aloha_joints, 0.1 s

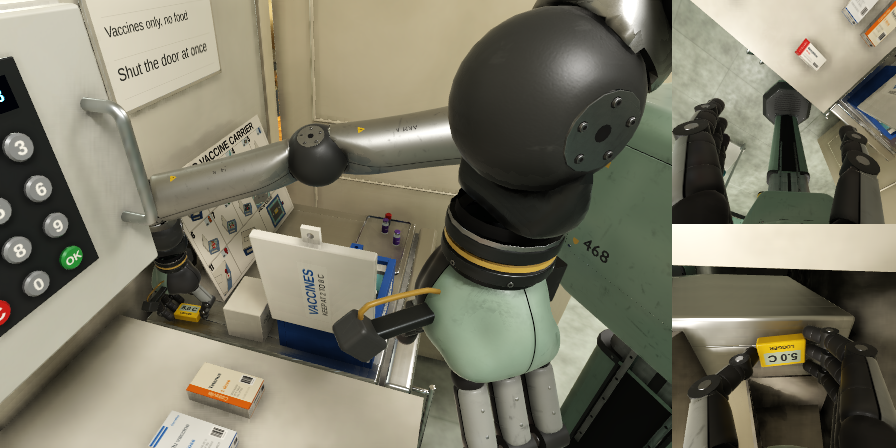R joints 82 26 -113 23 -72 14 121, 663 -474 21, 0 -13 -99, 87 -48 6, 52, tips 0 -37 145, 23 30 147, 0 32 147, -23 30 147. L joints 133 23 -96 115 -84 40 -88, 407 62 376, 0 0 -100, 0 -100 0, 126, tips 0 76 145, 23 -74 147, 0 -74 147, -23 -74 147. Torso joints 785. Base. Camera 547 202 665, -26 -78 -57, -95 31 1
[2.318, 0.404, -1.672, 2.000, -1.460, 0.704, -1.541, 1.00, 0.000, 0.076, 0.145, 0.023, -0.074, 0.147, 0.000, -0.074, 0.147, -0.023, -0.074, 0.147, 1.439, 0.459, -1.978, 0.407, -1.260, 0.246, 2.112, 0.41, 0.000, -0.037, 0.145, 0.023, 0.030, 0.147, 0.000, 0.032, 0.147, -0.023, 0.030, 0.147, 0.785, 0.000, 0.000, 0.000]

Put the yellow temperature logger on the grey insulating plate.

[2.319, 0.405, -1.670, 2.003, -1.460, 0.705, -1.539, 1.00, 0.000, 0.076, 0.145, 0.023, -0.074, 0.147, 0.000, -0.074, 0.147, -0.023, -0.074, 0.147, 1.498, 0.520, -1.920, 0.515, -1.312, 0.170, 2.128, 0.29, 0.000, -0.032, 0.144, 0.023, 0.028, 0.146, 0.000, 0.030, 0.146, -0.023, 0.029, 0.147, 0.785, 0.000, 0.000, 0.000]
